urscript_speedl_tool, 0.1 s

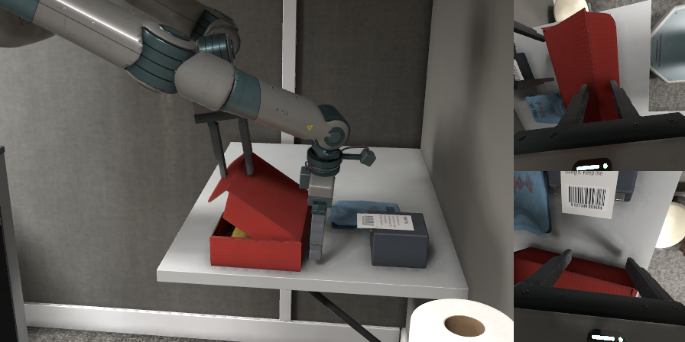R 127 587 1267, -2 97 23, -16 23 -96, 115. L -45 473 1359, 16 99 -2, -98 16 13, 47. Base. Camera 634, 0 33 94, 100 0 0

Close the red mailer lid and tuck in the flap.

speedl(in_tool([0.000, 0.000, 0.000, 0.00, 0.00, 0.00]), a=5) # right
rq_move(27) # right
speedl(in_tool([0.000, 0.000, 0.000, 0.00, 0.00, 0.00]), a=5) # left
rq_move(162) # left
set_base([0.000, 0.000, 0.00])
